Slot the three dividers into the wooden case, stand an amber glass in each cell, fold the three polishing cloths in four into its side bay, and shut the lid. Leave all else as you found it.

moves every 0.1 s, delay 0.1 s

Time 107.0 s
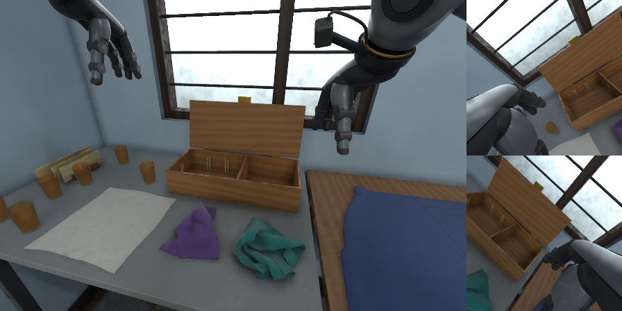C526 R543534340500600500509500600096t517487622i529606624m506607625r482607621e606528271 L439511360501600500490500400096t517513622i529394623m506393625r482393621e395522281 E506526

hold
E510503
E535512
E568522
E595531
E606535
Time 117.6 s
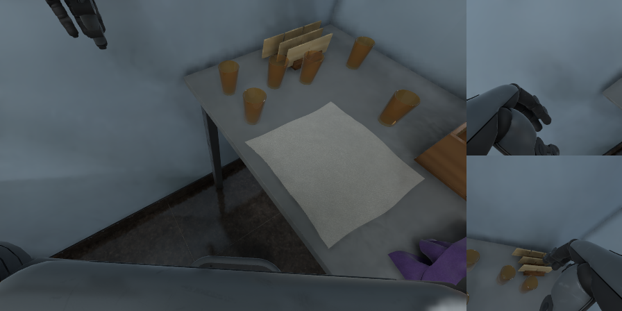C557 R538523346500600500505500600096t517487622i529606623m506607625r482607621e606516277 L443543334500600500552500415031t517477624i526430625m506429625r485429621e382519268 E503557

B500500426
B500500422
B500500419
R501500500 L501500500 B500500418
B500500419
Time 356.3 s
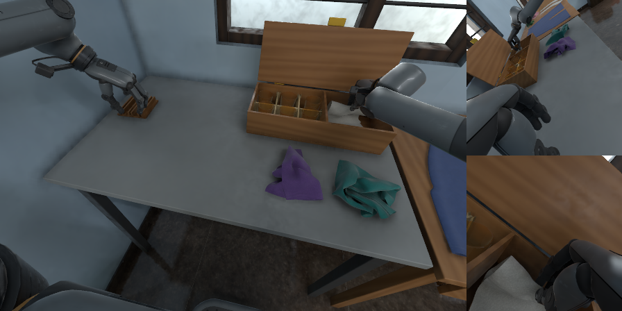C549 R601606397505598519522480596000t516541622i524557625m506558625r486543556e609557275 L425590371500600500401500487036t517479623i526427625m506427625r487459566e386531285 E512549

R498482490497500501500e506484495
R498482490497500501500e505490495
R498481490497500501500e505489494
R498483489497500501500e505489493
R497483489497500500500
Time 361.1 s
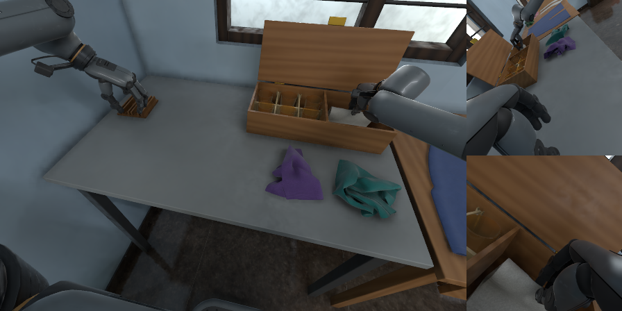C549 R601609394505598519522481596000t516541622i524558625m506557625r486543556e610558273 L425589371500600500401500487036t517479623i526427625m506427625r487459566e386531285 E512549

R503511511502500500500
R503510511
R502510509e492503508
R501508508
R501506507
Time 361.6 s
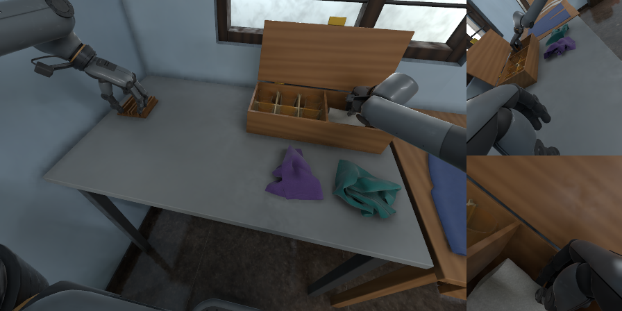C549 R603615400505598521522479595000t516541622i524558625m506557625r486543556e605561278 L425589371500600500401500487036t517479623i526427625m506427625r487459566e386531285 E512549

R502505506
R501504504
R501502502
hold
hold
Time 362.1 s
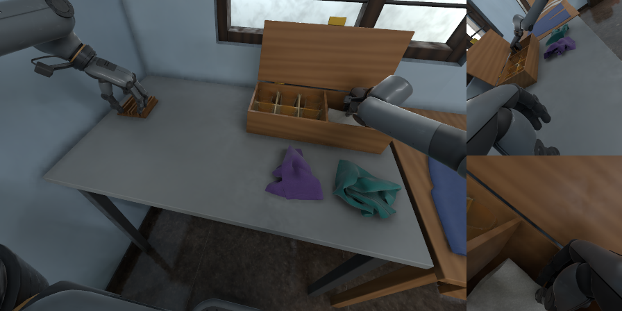C549 R603617403505598521522479595000t516541622i524557625m506557625r486543556e603562280 L425589371500600500401500487036t517479623i526427625m506427625r487459566e386531285 E512549

Rt503520491m500488494r500500501
R500500499t502510496i499493497m500494497r500499504
R500500498t501495500i500502499m500503499r500498508
R500499497t501493501i500502500m500502500r500500507
R499497497t500486501i501509500m500508500r500500506
R500494498t500487502i501509501m500509501r500499504
R500488498499500500500t500492500i501506500m500506500
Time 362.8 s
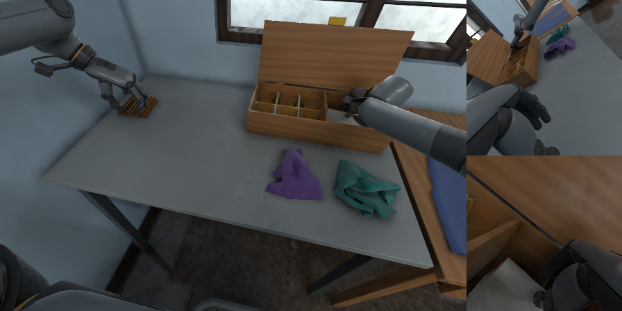C549 R603617402505598521522479595014t517532623i525562624m506562624r487541565e605562279 L425589371500600500401500487036t517479623i526427625m506427625r487459566e386531285 E512549

R499481498498500500500t500498500m500503500r500499501
R499477499498500501500m500502500
R500476498497499501500t500498500i500502500m500503500
R499473494495497501500m500502500
R498467491493496501500t500497500i500503500m500503500
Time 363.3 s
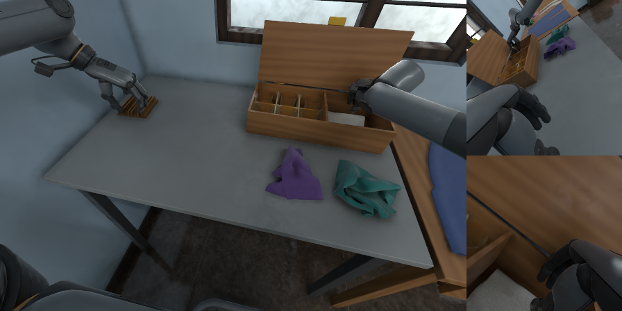C549 R603606400504599516522483596025t517526623i525567624m506568624r487540567e606555278 L425589371500600500401500487036t517479623i526427625m506427625r487459566e386531285 E512549

R498465489493495501500e502477499 Le500500500
R496465488493494501500t500497500i500503500m500503500e502477497
R494468485493494501500
R492472481495493501500t500497500i500503500m500502500
R491477480496494501500
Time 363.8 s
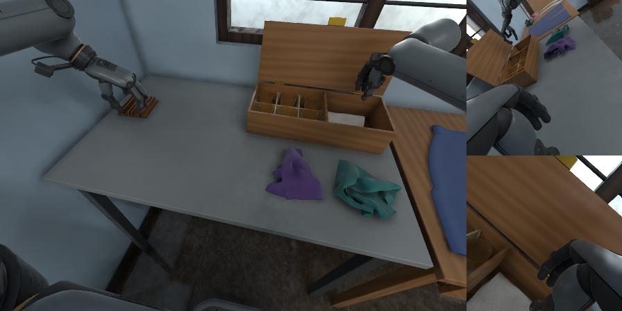C549 R600588393501600504511496599032t517523623i526571624m506571624r487540567e609545275 L425589371500600500401500487036t517479623i526427625m506427625r487459566e386531285 E512549

R491481481497495500500t500498500i500502500m500502500
R493486486498496500500m500501500
R495490491498497500500
R498495495
hold
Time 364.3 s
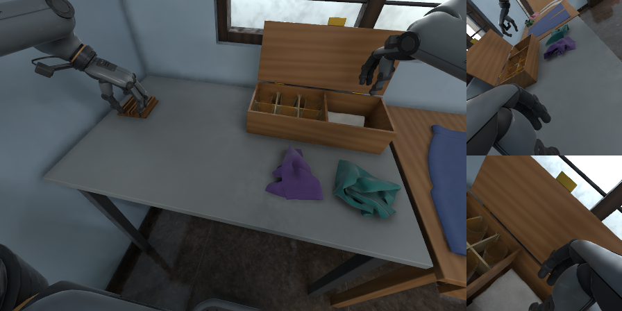C549 R596579385500600500503500600036t517521623i526573624m506573624r487540567e611541271 L425589371500600500401500487036t517479623i526427625m506427625r487459566e386531285 E512549

hold
hold
B495500500
B483500500
B468500500
B459500500
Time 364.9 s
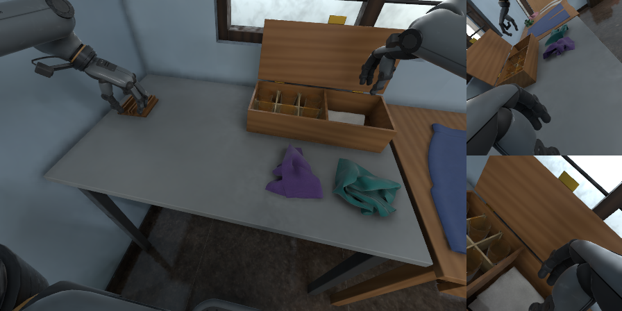C549 R596581384500600499503501600036t517521623i526573624m506573624r487540567e611541267 L424590371500600500401500487036t517479623i526427625m506427625r487459566e385531281 E512549

B460500501
B470500501
B487500501
hold
hold
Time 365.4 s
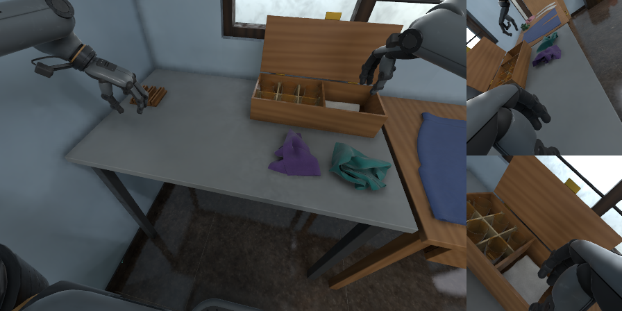C549 R597579385501600501503499600036t517520623i526573624m506573624r487540567e612541273 L425589372500600501401500487036t517479623i526427625m506427625r487459566e386531287 E512549

hold
hold
hold
hold
R500502502
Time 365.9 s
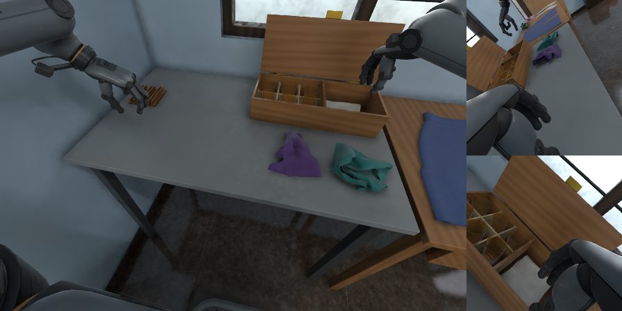C549 R596579385500600500503500600036t517520623i526573624m506573624r487540567e611541272 L425589371500600501401500487036t517479623i526427625m506427625r487459566e386531286 E512549

hold
hold
R500498496500499500500 L511501496
R499499494500497500500t500499500m500501500 L524503493500499500500i500501500
R500499492500496500500 L532503491500497499500
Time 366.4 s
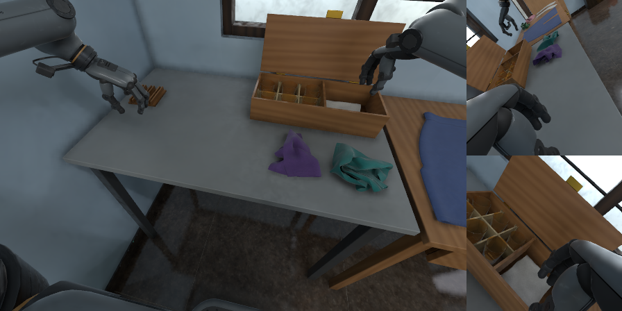C549 R596579384501600500502500600036t517520623i526573624m506573624r487540567e612541270 L428590370500600500401500487036t517479623i526427625m506427625r487459566e386531285 E512549

R500498491500495500500i500501500 L536503490500497499500i500499500
R499497490500494500500 L538504489501497499500t500499500i500501500m500501500
R499498489500494500500t500499500 L539505489501497499500i500501500
R499498489500495501500 L540505489500497499500t500495500i500503500m500502500r500500499
R500498490500495500500i500501500m500501500 L541504489500497498500t500499500i500501500m500501500r500500501
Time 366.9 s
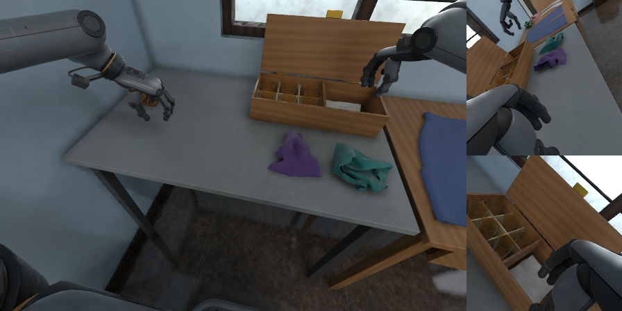C549 R596578378500600500492500600038t517519623i526574624m506574624r487540567e615541265 L448592365501600501402501481035t517479623i526428625m506428625r487459566e386531285 E512549

R500498490500495500500 L541504488e505497507
R500498490500495500500t500499500 L541504488501498499500e506496508
R499498490500494500500 L541504489501497499500
R499498489500494500500m500501500 L540505489500497499500
R499498489500495501500 L540505489500497499500m500501500
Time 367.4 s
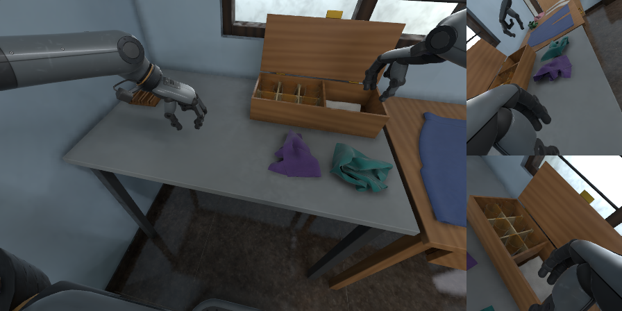C549 R596577373501600501481499598040t516519623i526575624m506575625r487540567e618540261 L471595359503600501403503476033t517478623i526429625m506428625r487459567e389530290 E512549

R499499489499495501500t500499500i500501500 L540506489501497498500m500501500
R500499489499494500500 L540508489501497498500t500496500i500502500m500502500r500500499e514498516
R499498488500493500500t500498500i500501500m500501500 L539510490500497499500t501500500i500499500m500501500
R499499486500492500500i500501500 L539513491500497500500t500499500i500501500
R499500486500492500500i500501500m500501500 L538515492500497500500t500501500m500499500
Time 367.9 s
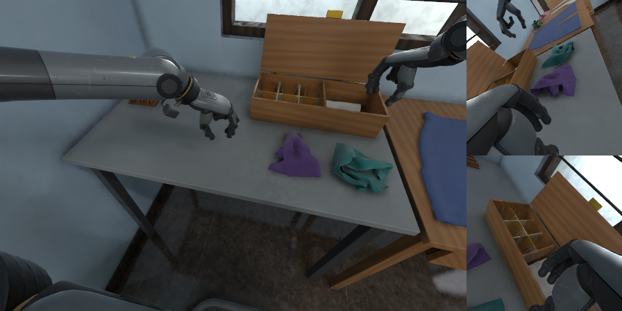C549 R595577366500600500470500595042t516517623i526576624m506576625r487540567e620539255 L494599353504600501405505471030t517476623i526429625m506430624r487459566e397530299 E512549

R499500486500492500500m500501500 L538516492500497499500
R499500485500491500500t500499500i500501500m500501500 L537517492501497499500
R499500485499491500500 L536517492501497500500
R499499486499492500500i500501500m500501500 L535516493500497500500m500501500e525510519
R499500488500493500500i500501500 L532514495
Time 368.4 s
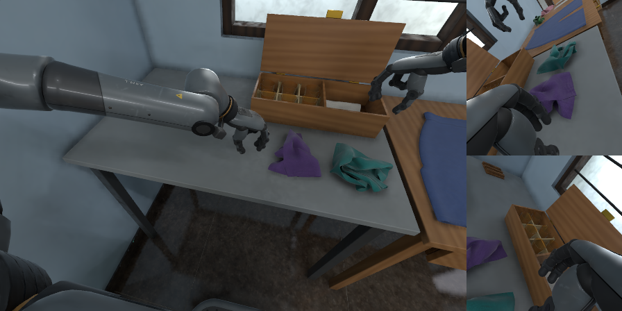C549 R594577358500600500455500589045t516516623i526577624m506577625r487540567e622539250 L514608349504600502406504465031t517477623i526430625m506429625r487459566e410535311 E512549

R500500489500494500500 L528513495501498499500
R499499491500495500500 L522511495
R499500493500496500500 L516508496500499500500
R500500496 L509504498500499500500
hold
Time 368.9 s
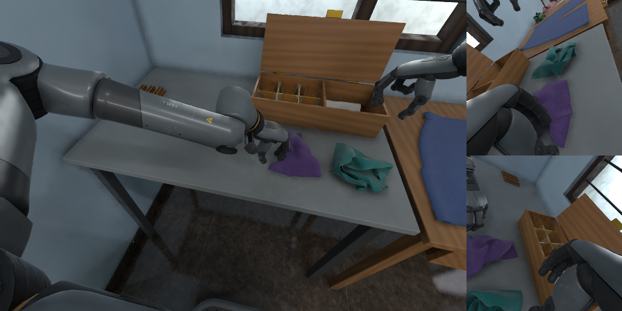C549 R594577353501600501446500584045t516516623i526578624m506578625r487540567e623538246 L527614346504600502407505463031t517477623i526430625m506430624r487459566e419541316 E512549

hold
hold
hold
L500504500500501500500
L500508499500502500500
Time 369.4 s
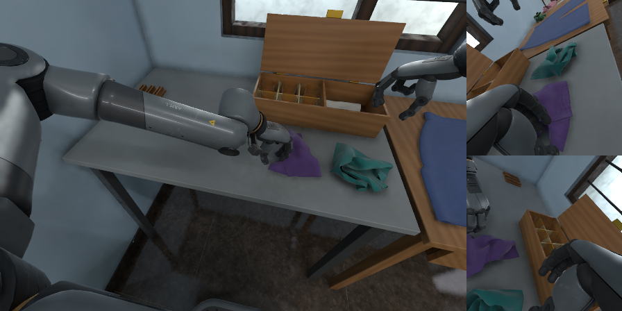C549 R594577353500600501446500584045t516516623i526578624m506578625r487540567e623538246 L528614346505600502407505463031t517477623i526430625m506430624r487459566e419541316 E512549

L501511499500503500500
L501513499500503500500
L501512499500502500500
L500510499500501500500
L499509499
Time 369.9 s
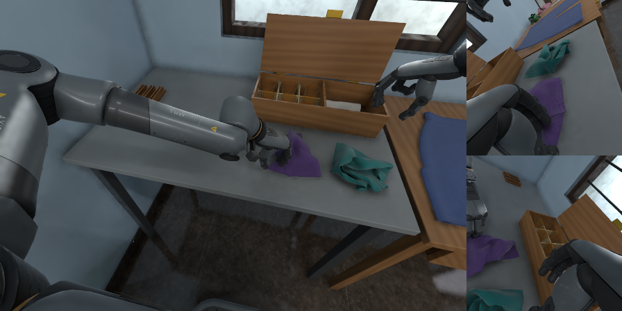C549 R594577353500600501446500584045t516516623i526578624m506578625r487540567e623538246 L528620346505600502406505467031t517477623i526430625m506430624r487459566e420545317 E512549

L499508500
L500505500
L500504500
L500503500
L500503500
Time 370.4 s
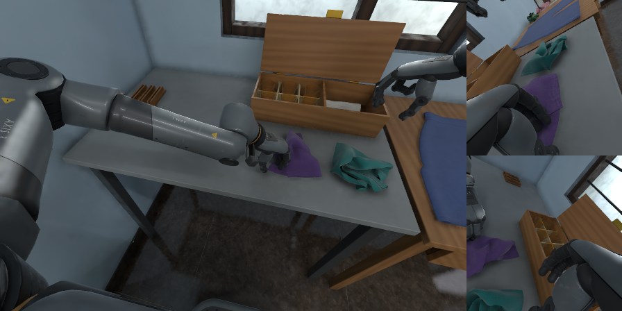C549 R594576353500600501446500584045t516516623i526578624m506578625r487540567e623538246 L528624346505600502406505467031t517477623i526430625m506430624r487459566e420547317 E512549

hold
hold
L499504500t500499500
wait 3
Lt501494499i500503499m500503499
Lt501486497i499507499m500507498r500500497
Lt502478494i499510498m500510497
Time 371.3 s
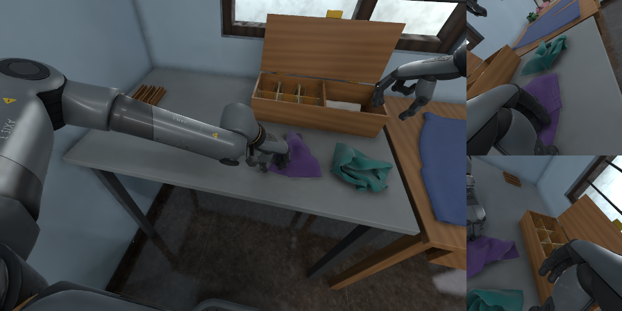C549 R594576353500600501446500584045t516516623i526578624m506578625r487540567e623538247 L528624346504600502406505467024t517473623i525433624m506433624r487459566e420547318 E512549

L500503500t502480494i499509498m500509497r500500497
Lt501491498m500505499r500500497
Lt499505503i500499501m500499502
Lt499512505i500496502m500496503r500500497
Lt499510504i500497502m500497502r500500497
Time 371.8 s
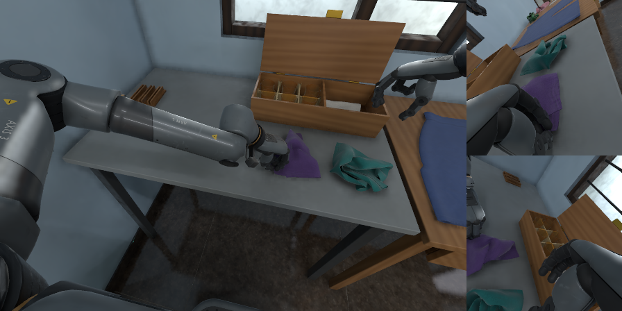C549 R594576353500600501446500584045t516516623i526578624m506578625r487540567e623538246 L528624346505600502406505467006t518462621i525440623m506439623r487459561e420547318 E512549

R500500500 Li500498501m500499501r500499498
Lt500502500i500501500m500501500r500499501
Lt500497499i500503499m500503499
Lt500493498i500505499m500505498r500499500
Lt501485495i499508498m500508497
Lt502481492i499510497m500509496r500500498
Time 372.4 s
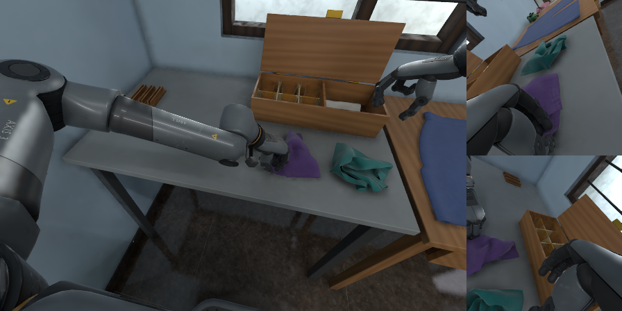C549 R594576353500600501446500584045t516516623i526578624m506578625r487540567e623538246 L528624346505600502406505467002t518460621i525442623m506442622r487458560e420547318 E512549

Lm500508497r500500498
Lt502486494i499509497r500500498
Lr500499498
Lt503486494i499510497m500503499
Lt503485494i499511497
Li499511496m500503499
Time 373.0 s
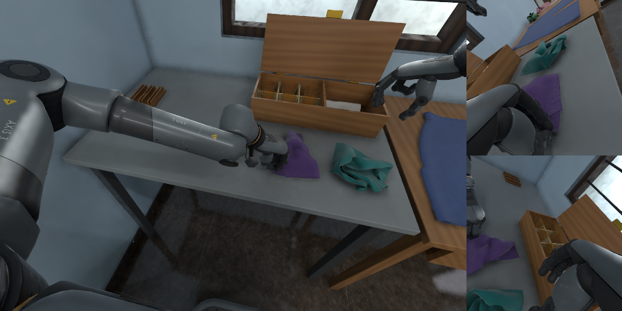C549 R594576353500600501446500584045t516516623i526578624m506578625r487540567e623538246 L528624346505600502406505467000t517455620i524443624m506450620r486457557e420547318 E512549

Lt503484493i499512496m500504499
hold
Lt503483493i499513496m500504499
Lt503483492i499513495m500504498
L500502500i499513495m500504498
L500499500t503482492i499514495m500505498
L500495500e501492500
L499491500
L499487500t503481491i499515494m500505497
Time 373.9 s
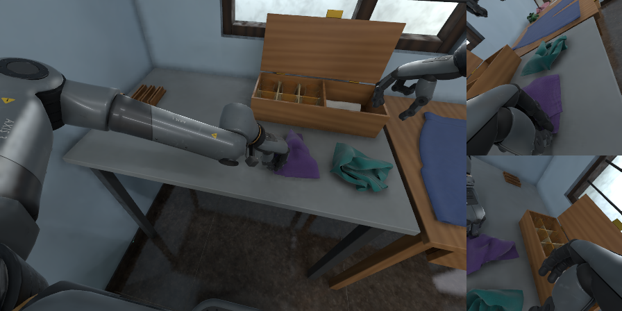C549 R594577353500600500446500584045t516516623i526578624m506578625r487540567e623538246 L528623345505600502406505467000t517455621i524444625m506452621r486457557e420545317 E512549

L499485500m500506497
L499483500t503481491
L499479502500498499500
L499475503501496498500
L500472503502495497500
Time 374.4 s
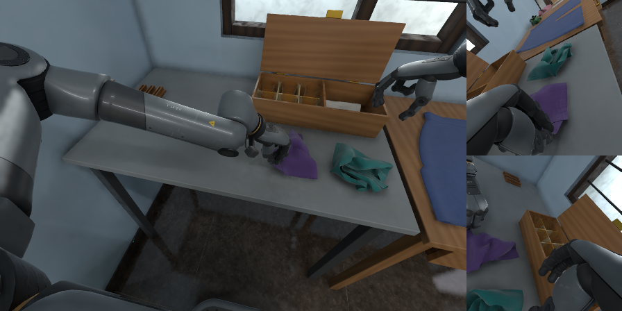C549 R594577353500600500446500584045t516516623i526578624m506578625r487540567e623538246 L527613346506600502407506465000t517455621i524444625m506452621r486457557e417539316 E512549

L500470503502494497500
L499469504501494497500
L499467505501494497500e495485494
L499467505501494497500e496485494
L499468504502495497500e495488494
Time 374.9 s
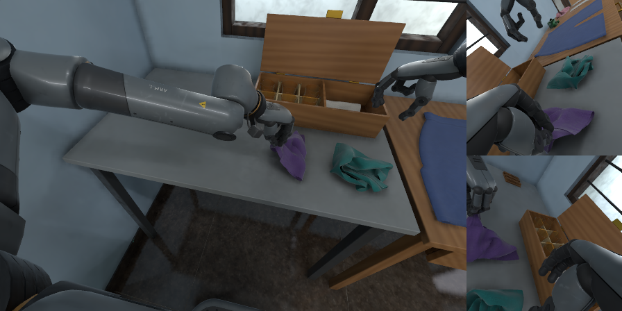C549 R594577353500600500446500584045t516516623i526578624m506578625r487540567e623538246 L527596348511599506412513455000t517455621i524444625m506452621r486457557e414533312 E512549

L498469504502495497500e495490494
L499468505501494497500e495489494
L498467505501493497500e495488493
L497466505502493497500e495488493
L494466507503493497500e494489492
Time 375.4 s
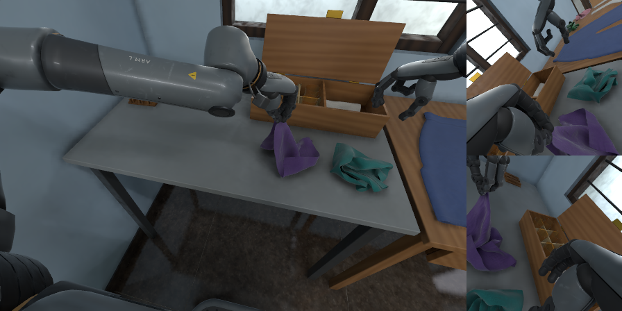C549 R594577353500600500446500584045t516516623i526578624m506578625r487540567e623538246 L526577351516598511418519446000t517455621i524444625m506452621r486457557e411526308 E512549

L492466508503492497500
L491465508503491497500
L491464508503491498500
L491464509503491498500
L491464509502491497500
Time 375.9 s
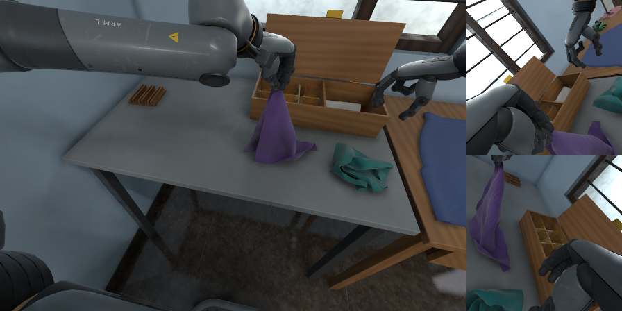C549 R594577353500600500446500584045t516516623i526578624m506578625r487540567e623538246 L522558356519596519429527435000t517454621i524444625m506452621r486457557e408521304 E512549

L490465509502491497500e497488492
L490465508503491497500e498488492
L490466508503491498500e499490493
L489467509503491498500
L488469509503492498500
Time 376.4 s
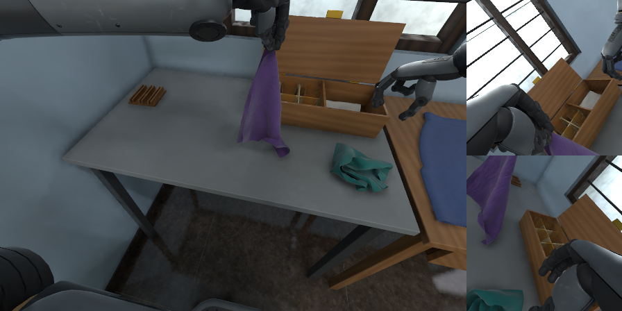C549 R594577353500600501446500584045t516516623i526578624m506578625r487540567e623538246 L516538361520594527443534425000t517454621i524445624m506452621r486457557e407516300 E512549

L487471510504492498500
L486473510504492498500
L487475509503492498500
L488478508503493498500
L489481506503494499500
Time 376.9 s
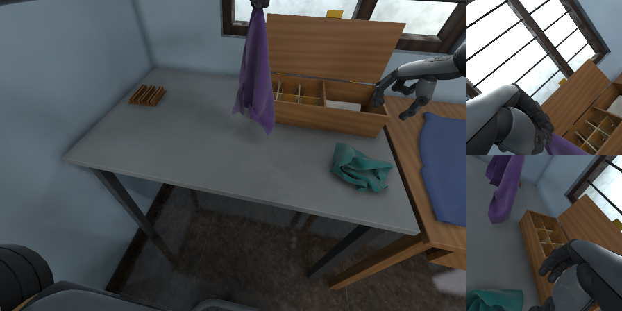C549 R594576353500600501446500584045t516516623i526578624m506578625r487540567e623538246 L509523366519591536457541420000t517454621i524445624m506452621r486457557e406513298 E512549

L491483506502496499500
L493487505502497499500e500495496
Re500498500 L496493502
hold
hold
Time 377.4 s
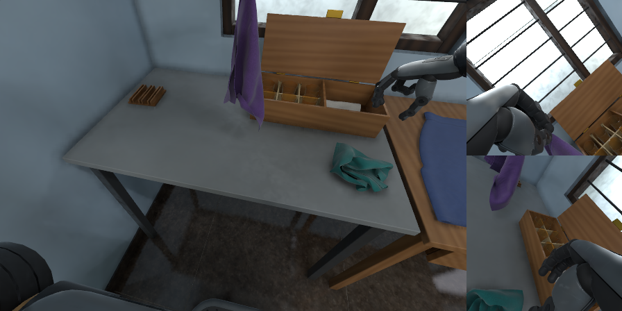C549 R594577353500600501446500584045t516516623i526578624m506578625r487540567e623538246 L505517368519590540462544419000t517454621i524445624m506452621r486457557e405512296 E512549

hold
hold
hold
L500500500
hold
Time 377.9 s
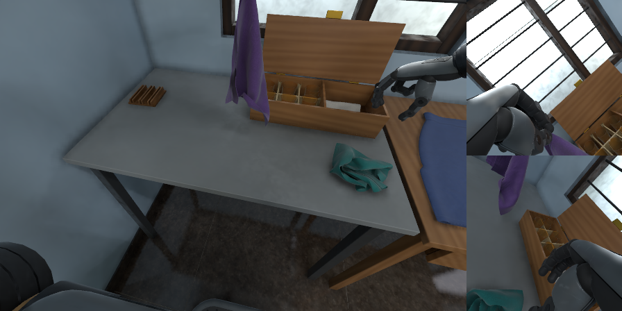C549 R594577353500600501446500584045t516516623i526578624m506578625r487540567e623538246 L505517368518590540462544419000t517454621i524445624m506452621r486457557e405512297 E512549

hold
hold
hold
hold
hold
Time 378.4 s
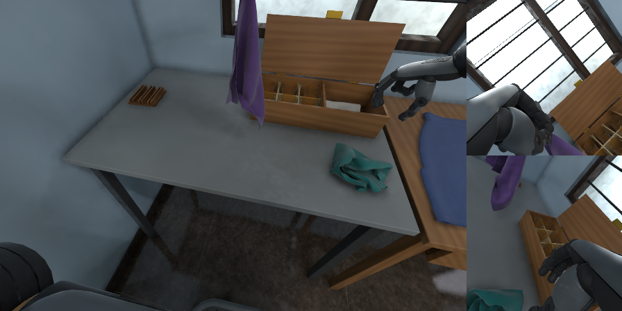C549 R594577353500600501446500584045t516516623i526578624m506578625r487540567e623538246 L505517369518590540462544419000t517454621i524445624m506452621r486457557e405512297 E512549

hold
hold
hold
hold
hold
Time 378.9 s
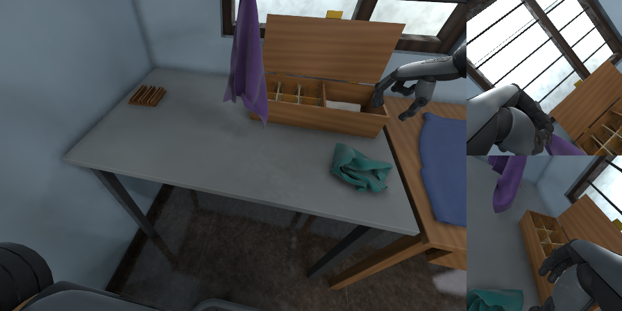C549 R594577353500600501446500584045t516516623i526578624m506578625r487540567e623538246 L505517369518590540462544419000t517454621i524445624m506452621r486457557e405512297 E512549

hold
hold
hold
hold
hold
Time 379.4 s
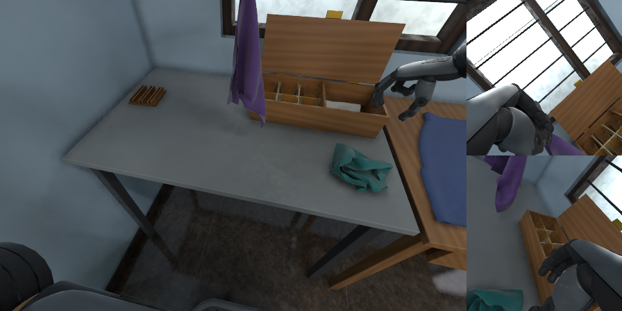C549 R594577353500600501446500584045t516516623i526578624m506578625r487540567e623538246 L505517369518590540462544419000t517454621i524445624m506452621r486457557e405512297 E512549

hold
hold
hold
hold
hold
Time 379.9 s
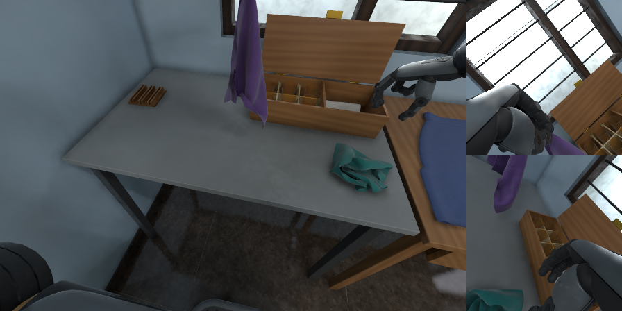C549 R594577353500600501446500584045t516516623i526578624m506578625r487540567e623538246 L505517369518590540462544419000t517454621i524445624m506452621r486457557e405512297 E512549

hold
hold
hold
hold
hold
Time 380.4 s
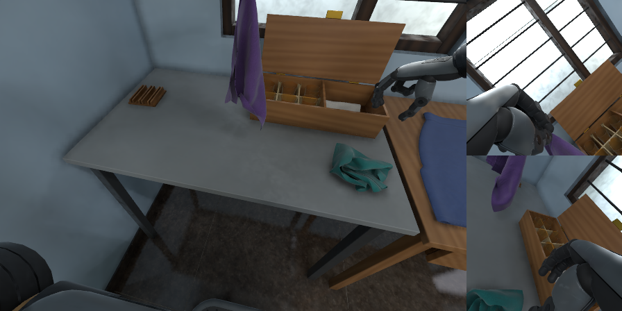C549 R594577353500600501446500584045t516516623i526578624m506578625r487540567e623538246 L505517369518590540462544419000t517454621i524445624m506452621r486457557e405512297 E512549

hold
hold
hold
hold
hold
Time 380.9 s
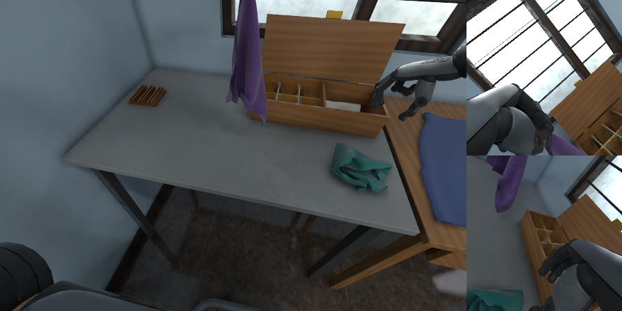C549 R594577353500600501446500584045t516516623i526578624m506578625r487540567e623538246 L505517369518590540462544419000t517454621i524445624m506452621r486457557e405512297 E512549

hold
hold
hold
R492499501499503503500 L499500501500497500500
R484497503498506506500 L498500502500495500500
R479496504498508508500 L498499503501493500500
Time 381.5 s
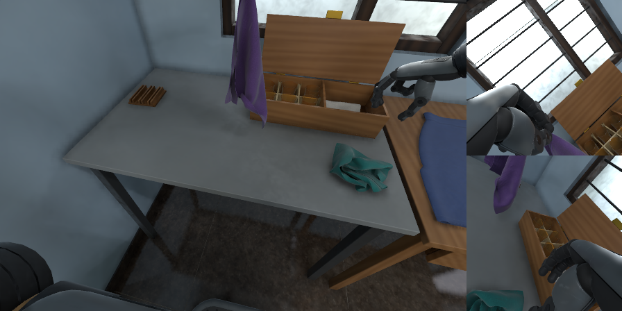C549 R592577354497600499449499586046t516516623i526578624m506578625r487540567e623538247 L505517369517590540464544418000t517454621i524445624m506452621r486457557e406512297 E512549

R477496504497510509500t501501500 L497500504501491500500
R475496505497511510500t501500500i500499500m500499500 L497500504501491500500
R473496505497511510500i500501500e498497504 L498500504502491500500
R473496504497511510500i500499500 L497500504502490500500
R473495505497511510500i500500501 L497500504501490500500
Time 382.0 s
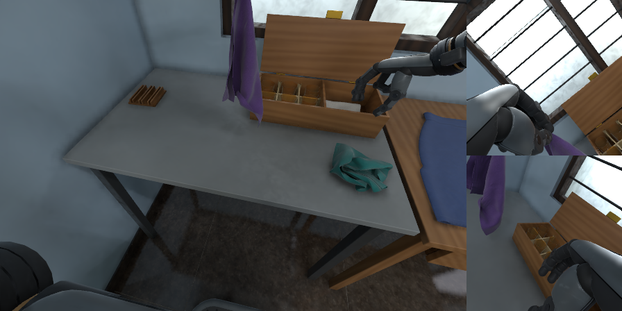C549 R577574356479598496467497594045t517516623i526578624m506577625r487540567e622537250 L503517371510589545478546414000t517454621i524445624m506452621r486457557e409510299 E512549

R473495505497511510500t500504500i500498500m500498500r500500499 L497499503501491500500
R473496504497511511500t500501500m500499500 L497499504501491500500
R473496504497511511500t500504500i500498500m500498500 L497500504501491500500
R473496504497511510500t500499500i500500501m500499500 L497500504501490500500
R473497503498512510500t499500500i500499500r500500501 L498500504501490500500
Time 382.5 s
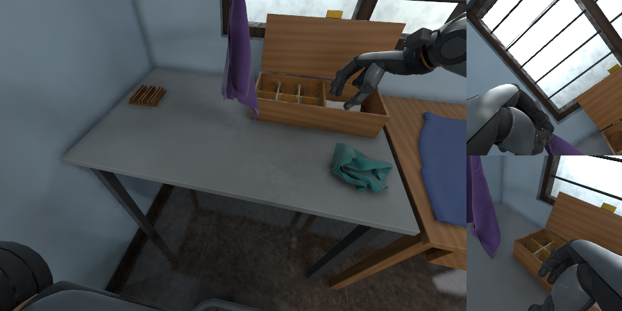C549 R562571359459591497489498599041t517519623i526576625m506576625r487540566e621538253 L501517374503588547494547412000t516454621i524445624m506452621r486457557e414509301 E512549

R474498503499512510500 L497500504502491500500
R475498502501512510500 L497500504502491500500
R475498501502512510500 L497500504501491500500
R476499500503511510500e500502500 L498500504501491501500e511495502
R476499500503511510500 L498499505501491501500e511494501
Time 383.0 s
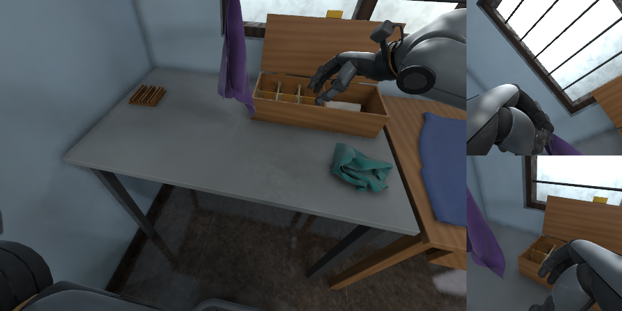C549 R547570361444582509512497599040t516518623i526575625m506575625r487540567e620539255 L499517376494587549510549414000t516454621i524445624m506452621r486457557e420507303 E512549

R475499499503512510500t501504500i500498500m500498500r500500499 L498499504501491500500
R474500499503512511500t500501500i500499500m500499500 L497500504501491500500
R475499500503512511500t501503500i500498500m500498500 L497500504501491500500
R475499501503512510500t500499500i500501500m500499500 L497500504501491500500
R475499500503512510500i500500501 L497500505501491501500
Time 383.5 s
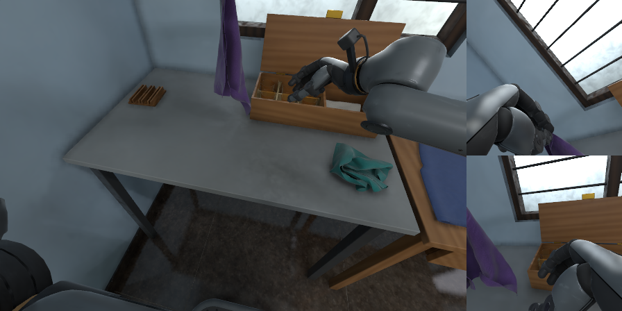C549 R533569361433569527534496594037t517520623i526573625m506574625r487540566e619548260 L498517379486586548525551417000t516454621i524446624m506452621r486457557e426506305 E512549

R477499500503511510500t500499500i500499500 L498500504501491501500
R479499500502510509500i500499500r500500501e491516516 L498500503501492500500
R481500500502509508500t500501500 L498500503501493500500e509498501
R485499500502507506500 L498500502501495501500
R489499500501505504500 L498499502501497500500t504481491
